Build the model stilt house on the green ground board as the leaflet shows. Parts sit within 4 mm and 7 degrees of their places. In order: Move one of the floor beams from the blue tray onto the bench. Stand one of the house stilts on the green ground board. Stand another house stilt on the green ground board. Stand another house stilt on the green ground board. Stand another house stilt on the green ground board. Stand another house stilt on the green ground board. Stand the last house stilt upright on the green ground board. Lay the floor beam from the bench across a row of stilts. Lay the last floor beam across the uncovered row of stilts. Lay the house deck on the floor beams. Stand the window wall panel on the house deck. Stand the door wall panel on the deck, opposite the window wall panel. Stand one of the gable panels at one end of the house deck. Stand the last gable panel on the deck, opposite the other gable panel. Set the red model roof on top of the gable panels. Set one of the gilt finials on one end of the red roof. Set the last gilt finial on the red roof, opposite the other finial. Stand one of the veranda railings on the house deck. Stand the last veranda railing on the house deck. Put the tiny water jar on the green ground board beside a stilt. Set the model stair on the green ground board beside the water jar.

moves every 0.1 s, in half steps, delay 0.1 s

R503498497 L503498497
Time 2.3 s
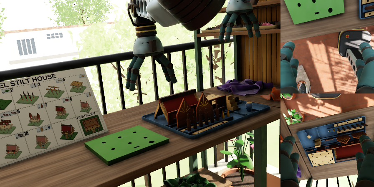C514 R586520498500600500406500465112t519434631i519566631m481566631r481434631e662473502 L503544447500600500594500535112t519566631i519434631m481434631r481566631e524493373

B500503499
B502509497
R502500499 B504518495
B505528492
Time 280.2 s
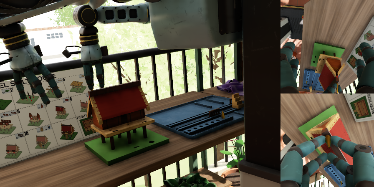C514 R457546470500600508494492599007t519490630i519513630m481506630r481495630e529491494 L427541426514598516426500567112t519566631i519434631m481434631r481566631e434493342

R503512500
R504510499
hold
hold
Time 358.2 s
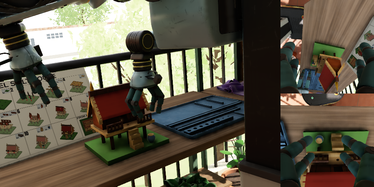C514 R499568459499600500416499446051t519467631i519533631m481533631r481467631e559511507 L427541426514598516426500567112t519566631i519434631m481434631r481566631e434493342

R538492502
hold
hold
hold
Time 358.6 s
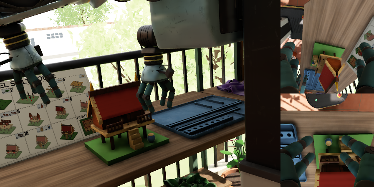C514 R506566459499600500416499446051t519467631i519533631m481533631r481467631e564510510 L427541426514598516426500567112t519566631i519434631m481434631r481566631e434493342

hold
hold
hold
hold
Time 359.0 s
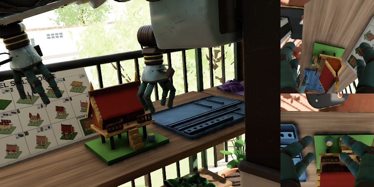C514 R506566459500600500416500446051t519467631i519533631m481533631r481467631e564510510 L427541426514598516426500567112t519566631i519434631m481434631r481566631e434493342

hold
hold
hold
hold
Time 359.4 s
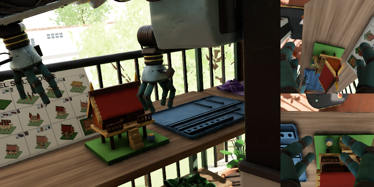C514 R506566459500600500416500446051t519467631i519533631m481533631r481467631e564510510 L427541426514598516426500567112t519566631i519434631m481434631r481566631e434493342

done
